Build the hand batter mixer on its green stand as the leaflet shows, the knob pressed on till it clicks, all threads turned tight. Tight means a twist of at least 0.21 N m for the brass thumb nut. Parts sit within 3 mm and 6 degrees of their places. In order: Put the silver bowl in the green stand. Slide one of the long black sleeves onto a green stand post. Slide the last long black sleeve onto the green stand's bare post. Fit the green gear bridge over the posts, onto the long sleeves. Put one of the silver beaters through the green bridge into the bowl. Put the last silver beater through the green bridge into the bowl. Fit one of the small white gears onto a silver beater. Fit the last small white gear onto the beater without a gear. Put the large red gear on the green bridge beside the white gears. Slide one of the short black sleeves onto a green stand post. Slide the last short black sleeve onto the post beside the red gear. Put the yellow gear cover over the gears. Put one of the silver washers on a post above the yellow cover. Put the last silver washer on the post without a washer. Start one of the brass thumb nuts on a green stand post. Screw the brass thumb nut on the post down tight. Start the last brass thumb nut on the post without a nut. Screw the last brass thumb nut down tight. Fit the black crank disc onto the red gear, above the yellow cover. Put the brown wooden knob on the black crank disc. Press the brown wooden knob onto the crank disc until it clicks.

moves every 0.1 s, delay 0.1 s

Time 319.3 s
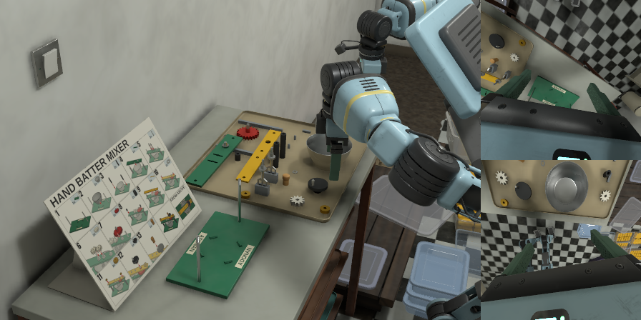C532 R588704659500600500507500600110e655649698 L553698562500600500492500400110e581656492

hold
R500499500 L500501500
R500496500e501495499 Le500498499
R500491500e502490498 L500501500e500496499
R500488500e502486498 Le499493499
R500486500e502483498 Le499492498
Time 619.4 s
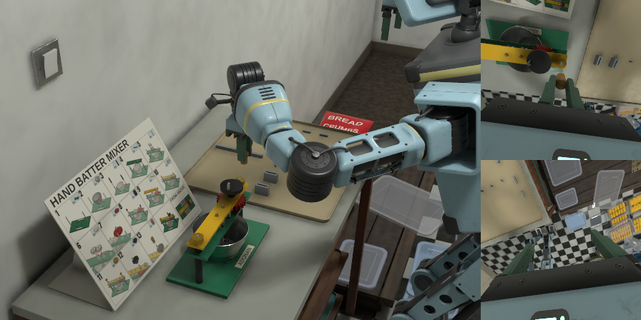C532 R618683731500600501551500586110e695623732 L501710589500600501545499589020e536678524

L477478463499494500500
L485495477
L494512491
L499516498
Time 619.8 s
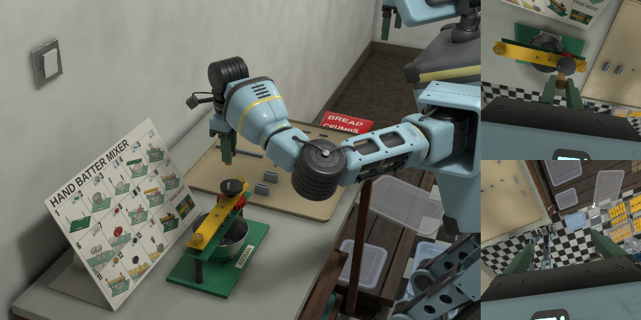C532 R618683731500600501551500586110e695623732 L493703576500600501539499592020e538673519

L500510500
hold
hold
hold
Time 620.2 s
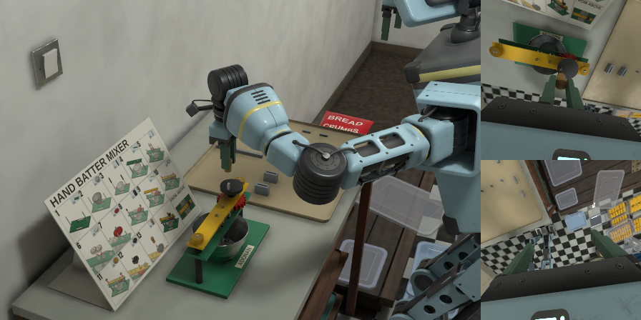C532 R618683731500600501551500586110e695623732 L492707576500600500539500592020e539675518

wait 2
L501510500
L502520500500499500500
L502521500
L501516500
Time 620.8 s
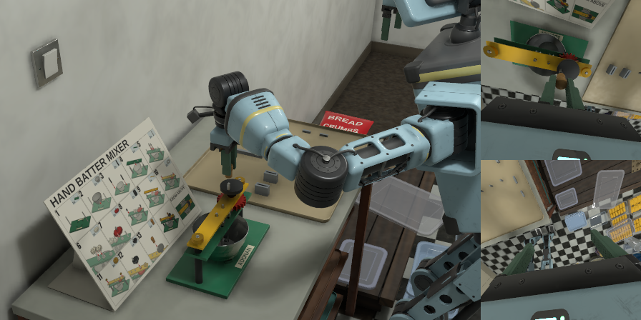C532 R618683731500600501551500586110e695623732 L493713576500600500538500593020e539676517

L500509500
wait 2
L500500500
L500501500
L500502501
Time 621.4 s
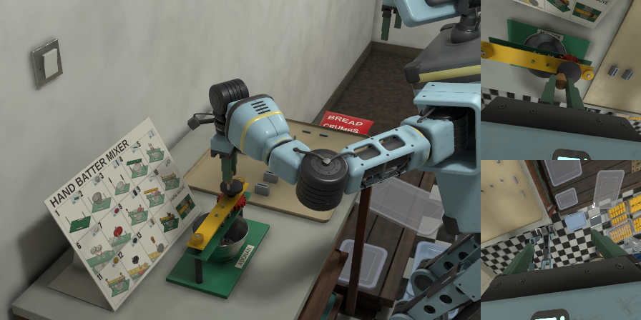C532 R618683731500600501551500586110e695623732 L493716576500600500538500593020e540677516

L500504501
L500505500
L500505500
L500505500
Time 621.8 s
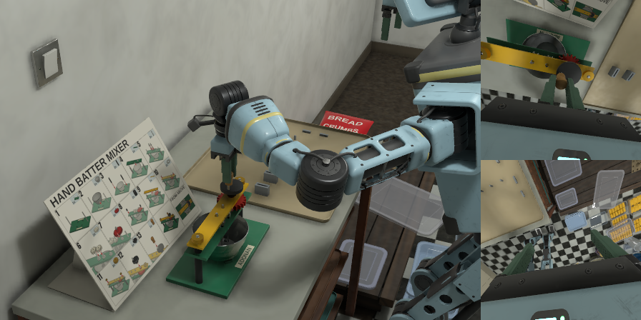C532 R618683731500600501551500586110e695623732 L493717576500600500538500593020e540678516

L500506500
L500506500
hold
hold
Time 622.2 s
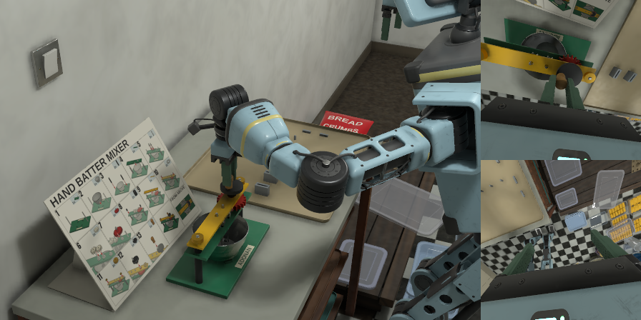C532 R618683731500600501551500586110e695623732 L493720576500600500538500593020e540679516

hold
L500502500
L500504500
L500505499
